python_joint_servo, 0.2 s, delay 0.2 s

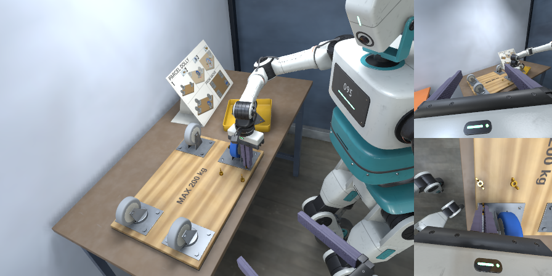R joints 62 40 -76 108 -112 92 18, 418 -162 48, 0 0 -100, 73 -68 0, 5. L joints 10 71 21 81 -35 83 -62, 461 406 427, 46 -89 -7, -89 -46 3, 128. Torso joints 330. Base. Camera 536 686 919, 2 -77 -64, -98 10 -15
right.servo_j([1.082, 0.701, -1.322, 1.886, -1.948, 1.607, 0.308])
right.gripper.move(0.005)
left.servo_j([0.177, 1.233, 0.360, 1.409, -0.603, 1.442, -1.078])
left.gripper.move(0.128)
torso.move(0.330)
base.move(0.000, 0.000, 0.000)

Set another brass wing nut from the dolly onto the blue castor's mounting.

right.servo_j([1.080, 0.700, -1.320, 1.886, -1.949, 1.609, 0.334])
right.gripper.move(0.016)
